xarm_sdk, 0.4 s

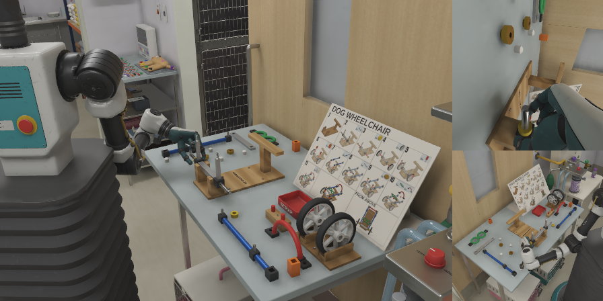R 379 -340 67, -72 -40 -56, 49 -87 0, 20, tips 16 22 124, 15 71 125, 7 44 69, -10 42 61, -22 40 56. Base. Camera -986 -572 734, 90 8 -42, 7 -100 -5
arm.set_servo_cartesian([378.8, -340.0, 66.5, 179.8, 55.6, 28.9])
arm.set_gripper_position(180)
arm.move_thumb(15.7, 22.0, 124.4)
arm.move_index(15.3, 70.6, 125.5)
arm.move_middle(6.7, 44.1, 68.8)
arm.move_ring(-10.1, 41.6, 61.4)
arm.move_little(-21.7, 40.2, 56.0)
base.move(0.0, 0.0, 0.0)

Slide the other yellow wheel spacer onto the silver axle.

arm.set_servo_cartesian([389.3, -333.6, 82.4, 179.8, 55.6, 28.9])
arm.set_gripper_position(171)
arm.move_thumb(14.8, 22.6, 124.4)
arm.move_index(15.3, 71.0, 125.5)
arm.move_middle(5.7, 43.1, 73.8)
arm.move_ring(-10.1, 41.6, 63.4)
arm.move_little(-21.4, 39.5, 58.3)
base.move(0.2, 0.1, 0.0)
